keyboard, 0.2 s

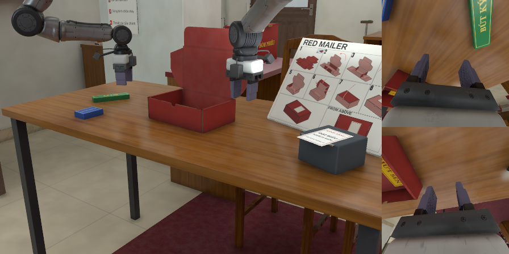R 150 276 1116, 0 100 0, 73 0 -68, 43. L -264 310 1513, 0 100 0, 16 0 99, 65. Base. Camera 1208, 0 32 95, 100 1 0

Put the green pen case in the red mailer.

L> a19 f6 w18 q8
